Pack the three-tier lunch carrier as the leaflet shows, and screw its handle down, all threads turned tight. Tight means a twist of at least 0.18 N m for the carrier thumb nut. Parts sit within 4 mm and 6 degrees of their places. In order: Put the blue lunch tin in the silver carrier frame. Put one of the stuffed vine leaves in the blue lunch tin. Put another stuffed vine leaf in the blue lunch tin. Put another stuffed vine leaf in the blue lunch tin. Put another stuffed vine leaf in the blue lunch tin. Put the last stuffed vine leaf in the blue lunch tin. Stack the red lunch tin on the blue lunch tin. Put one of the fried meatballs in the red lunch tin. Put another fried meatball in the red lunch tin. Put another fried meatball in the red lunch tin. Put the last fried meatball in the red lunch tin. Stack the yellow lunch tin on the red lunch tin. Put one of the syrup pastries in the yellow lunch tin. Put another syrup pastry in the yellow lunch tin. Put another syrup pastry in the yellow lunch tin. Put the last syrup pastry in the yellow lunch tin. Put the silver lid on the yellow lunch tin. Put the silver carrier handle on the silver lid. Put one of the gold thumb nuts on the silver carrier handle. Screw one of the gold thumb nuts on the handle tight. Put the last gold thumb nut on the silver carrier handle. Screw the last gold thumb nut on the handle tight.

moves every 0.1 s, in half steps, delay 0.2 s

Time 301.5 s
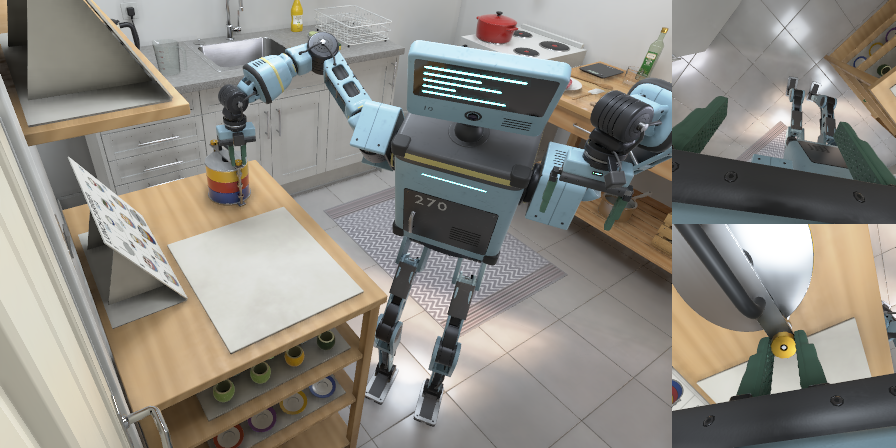C537 R434701581500600499596500527023e498620618 L626635440500600500409500542110e693595474

R497498499500516500508
R500500500500434500500e501524520
R501502502500398500500
R501500502500392500500e501536529
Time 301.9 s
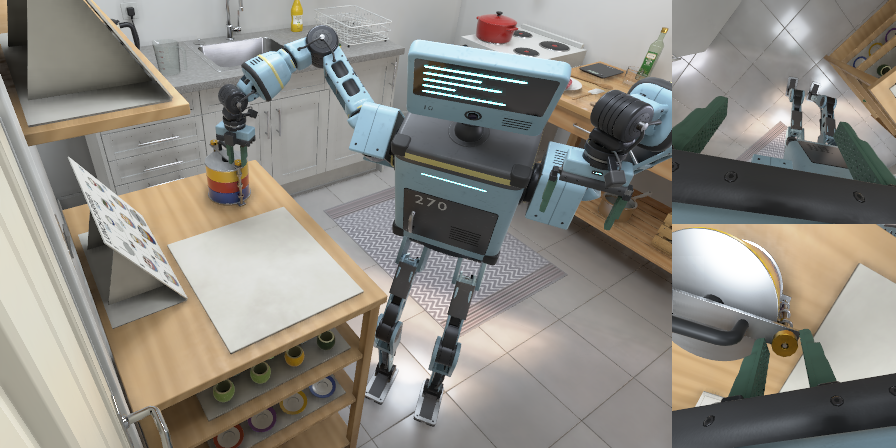C537 R434700581500600499597500474032e498614613 L626635440500600500409500542110e693595475

R500500500500390500500
R500502500501390502500
R500502500501392502500e500532518
R500500500500392500500
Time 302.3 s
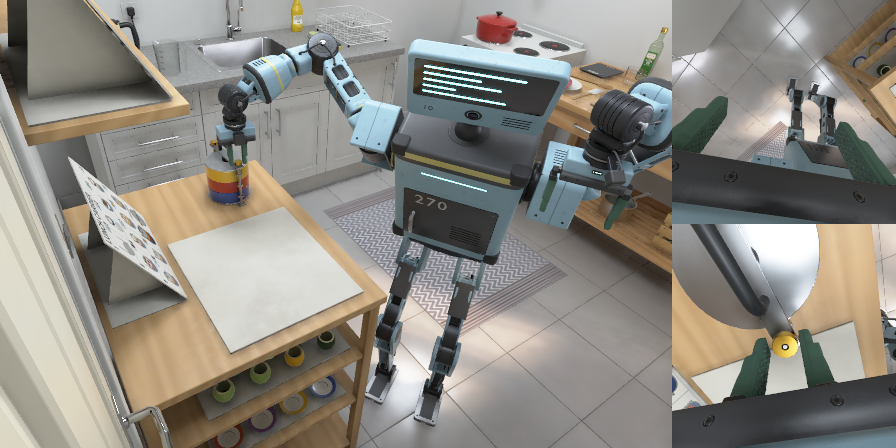C537 R434700581500600499586501552031e498622620 L626634440500600500409500542110e693595475

R500500500500390500500e498532514
R500500500500390500500
R502500499500392500500e497528513
R500500500500392500500
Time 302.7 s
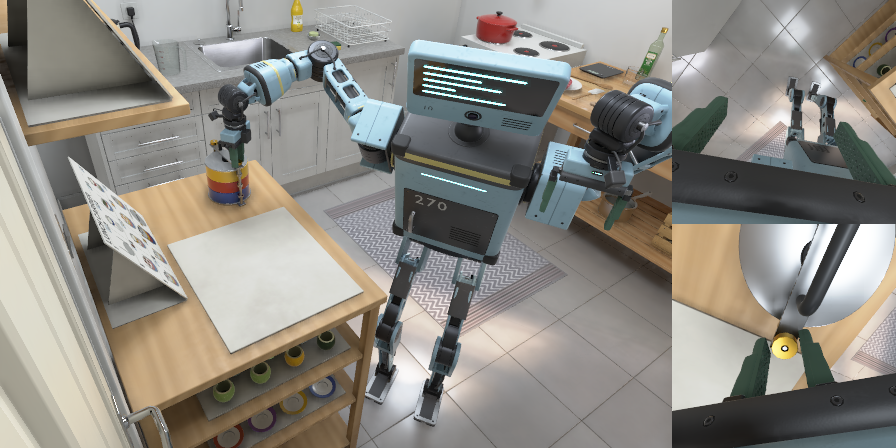C537 R434701581500600499519501598031e498629623 L626635440500600500409500542110e693595474

R500502500500390500500
R501502502500390500500e497526508
R500500500500392500500
R500500500500392500500e496524506
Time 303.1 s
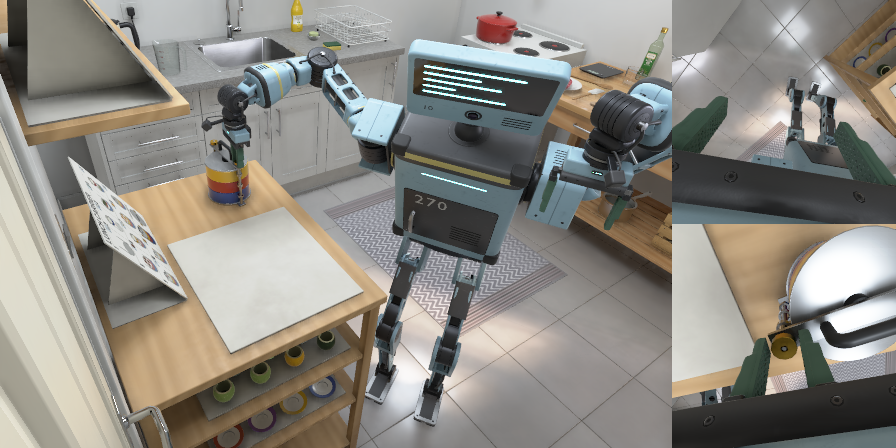C537 R434701581500600499440501580031e497634625 L626635440500600500409500542110e693595474

R500500500500392500500
R500500500500390500500
R500500500500390500500e498520505
R500500500500392500500
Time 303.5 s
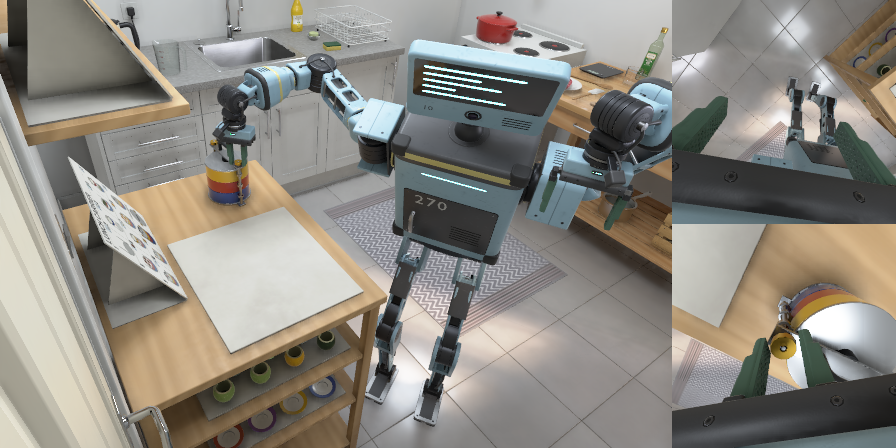C537 R434701581501600499400501509031e497639627 L626635440500600500409500542110e693595475

R500500500500392500500e497520504
R500500500500390500500
R500500500500390500500
R501500502500392500500e499516503
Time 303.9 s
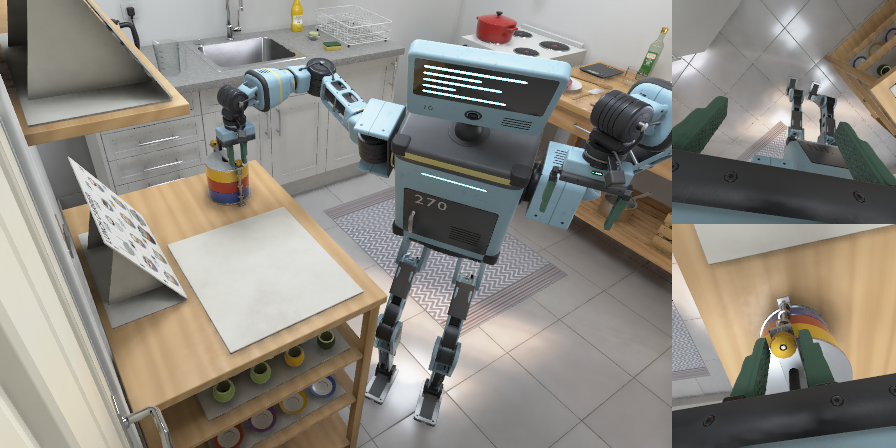C537 R434701581500600499426500432031e496643628 L626635440500600500409500542110e693595474

R500500500500392500500
R500500500500406500469
R500500500500482500500e498504501
R500500500500566500500
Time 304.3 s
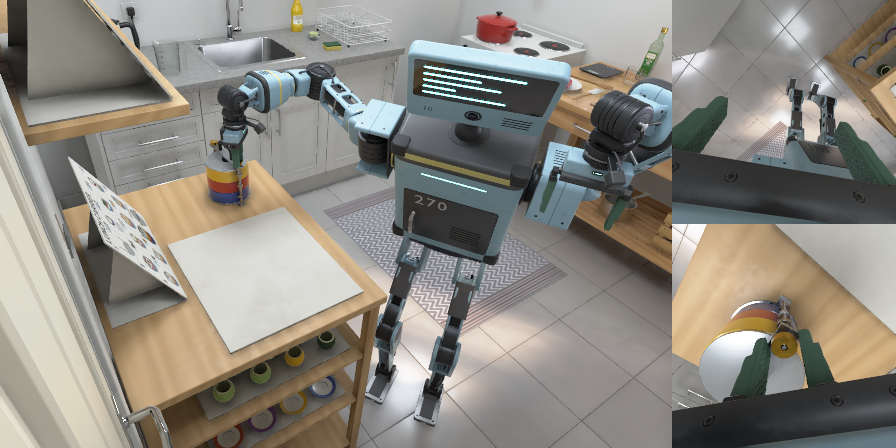C537 R434701581500600499501499400031e496647628 L626635440500600500409500542110e693595474

R500500500500604500500e501488497
R500500500500610500500
R500500500500610500500e501486497
R500500500500608500500
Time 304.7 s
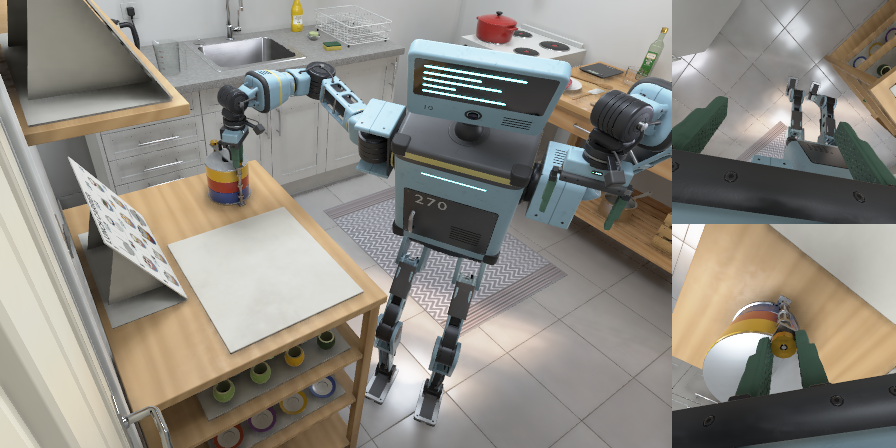C537 R434701581500600499474499403024e496646628 L626635440500600500409500542110e693595474

R500500500500608500500e501486497
R499500498500610500500
R499500498500610500500
R499500498500608500500e502484495
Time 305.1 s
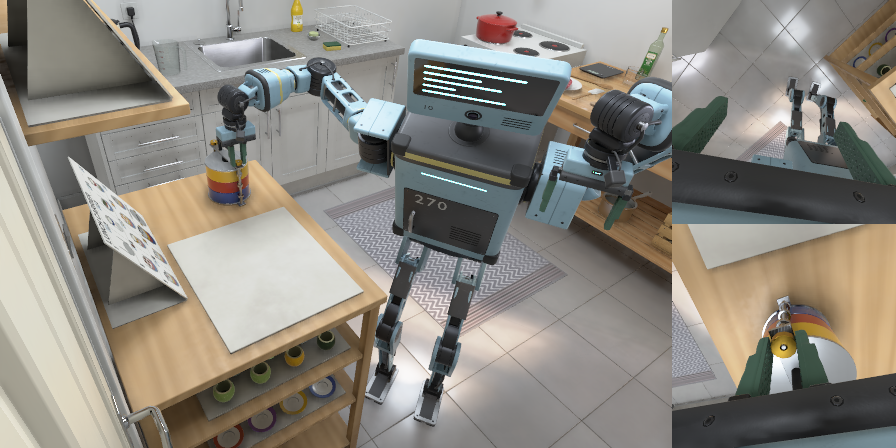C537 R434701582500600499411500454024e497642628 L626635440500600500409500542110e693595475

R499500498500608500500
R499500498500610500500
R499500498500610500500e502480495
R497498499500608500500
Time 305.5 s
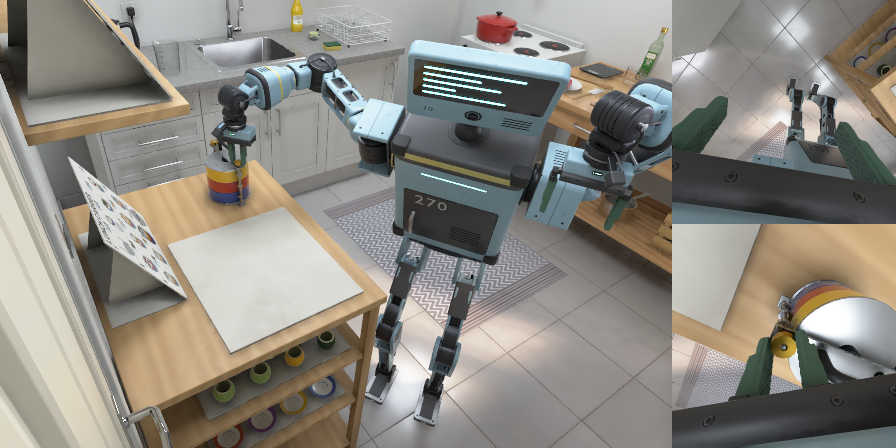C537 R434701582500600499406500535024e497638627 L626635440500600500409500542110e693595474

R497498499500608500500
R497498499500610500500e501478493
R497498499500610500500
R497498499500610500500
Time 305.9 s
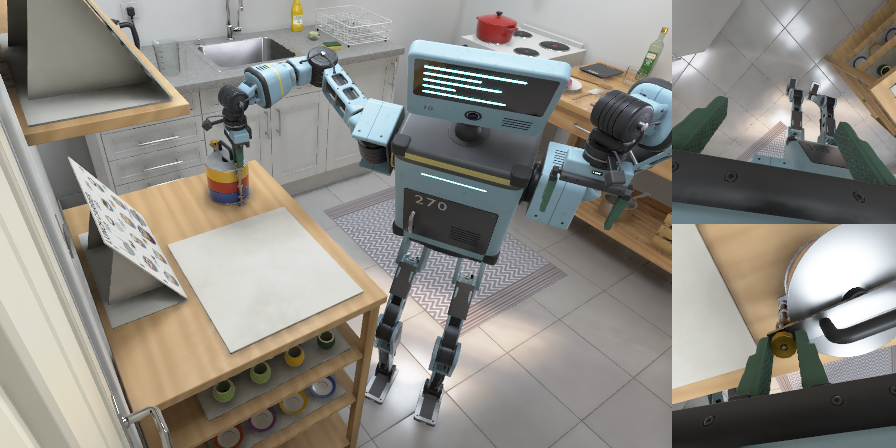C537 R434701582500600499463501593024e498633625 L626635440500600500409500542110e693595474

R497498499501610502500e503474487
R497498499501610502500
R497498499500608500500
R497498499500608500500
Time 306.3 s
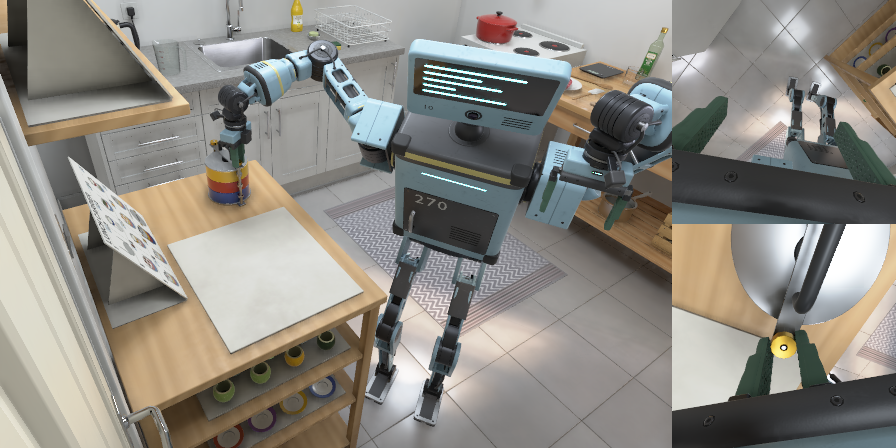C537 R434701581500600499545501589024e498627622 L626635440500600500409500542110e693595474

R497498499501610502500e502470481
R497496499500610500500
R497496499500608500500
R497496499500600500500e500466473
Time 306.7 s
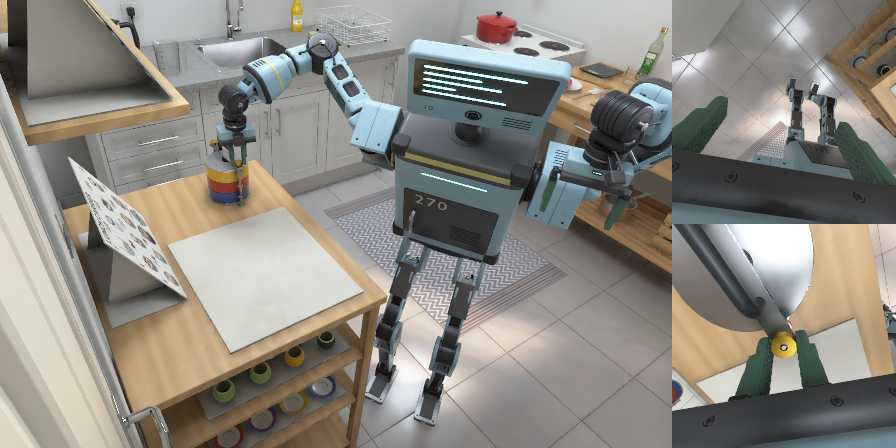C537 R434701581500600499596500527024e498620618 L626635440500600500409500542110e693595474

R497496499500564500500
hold
hold
hold
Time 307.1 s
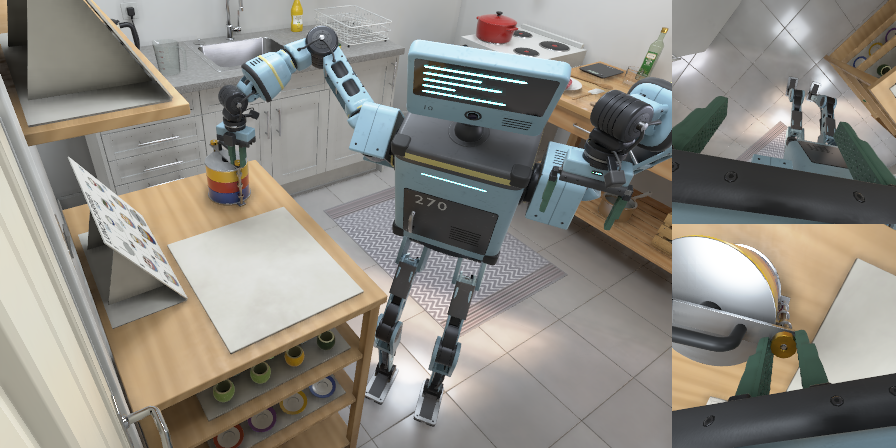C537 R434701581500600499591499460024e497614613 L626635440500600500409500542110e693595474

R500496500500454500510
R500496500500406500507e504532529
R500498500500390500500
R498502501500390500500
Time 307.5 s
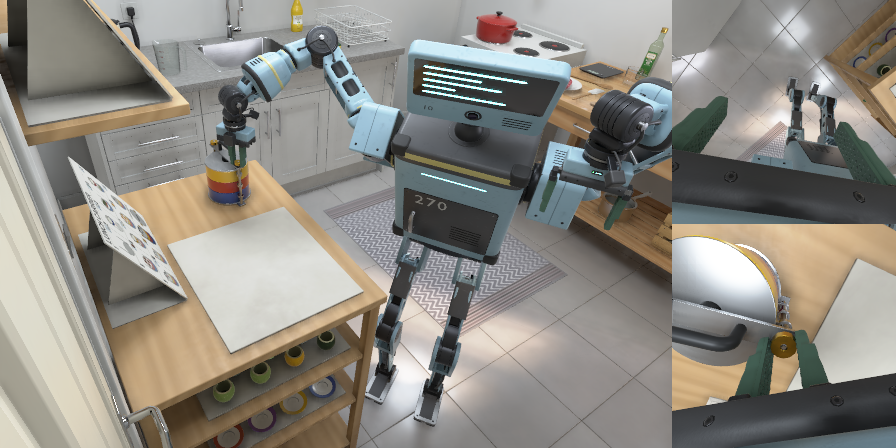C537 R434701581500600499596499471027e498615614 L626635440500600500409500542110e693595475

R500502500500390500500e501536524
R500500500500392500500
R501500502500392500500
R501500502500390500500e499532516
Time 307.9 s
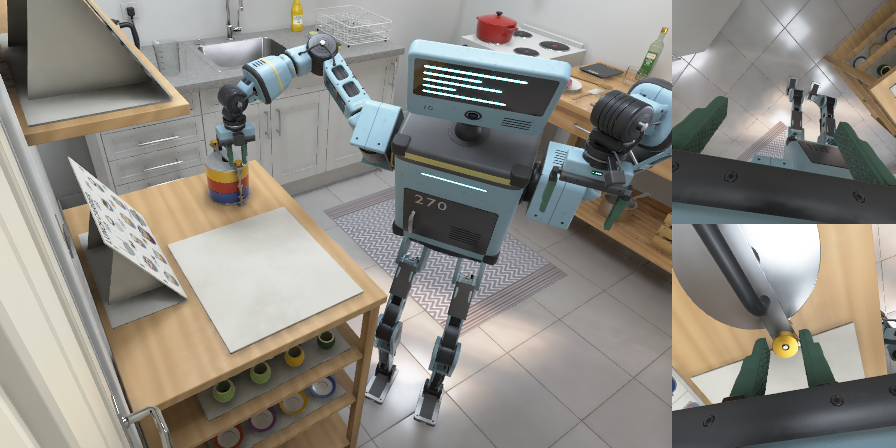C537 R434701581500600499585500552031e498623620 L626635440500600500409500542110e693595474

R502500499500390500500
R500502500500392500500
R500502500500392500500e497528511
R500500500500392500500
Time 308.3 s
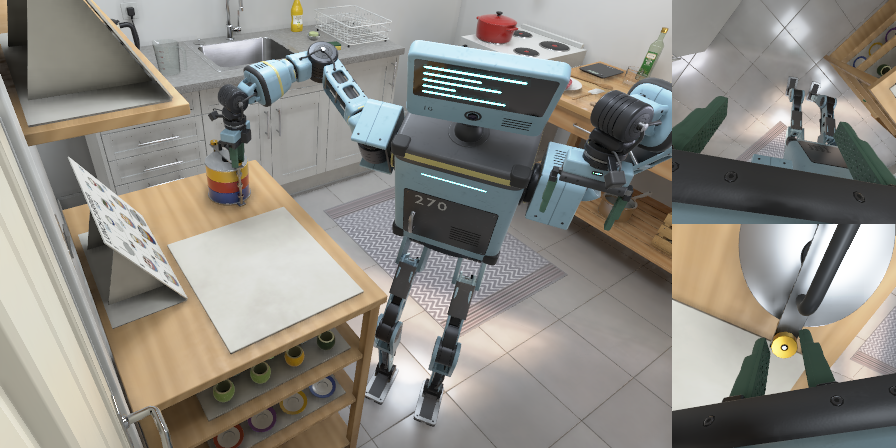C537 R434701581500600499519501598031e498630623 L626635440500600500409500542110e693595474

R500500500499392498500e496526509
R500500500499390498500
R500500500500390500500e496524506
R500500500500392500500
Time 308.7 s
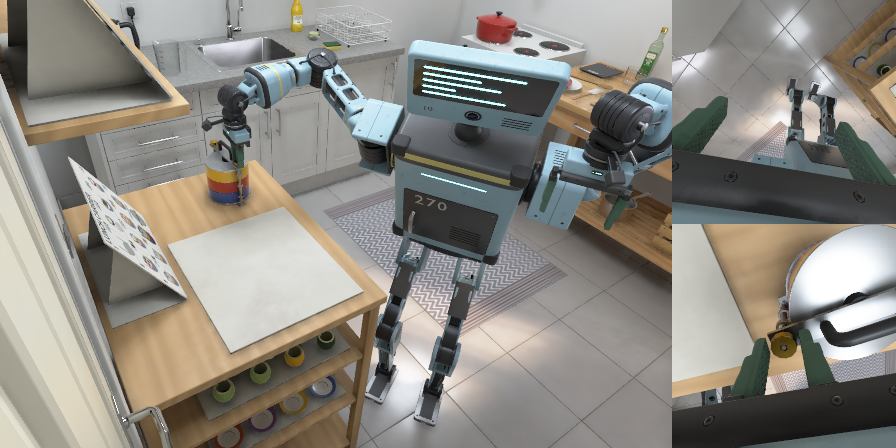C537 R434701581501600499440501580031e497635626 L626634440500600500409500542110e693595474

R500500500500392500500
R500500500500390500500e498520505
R500500500500390500500
R500500500500392500500
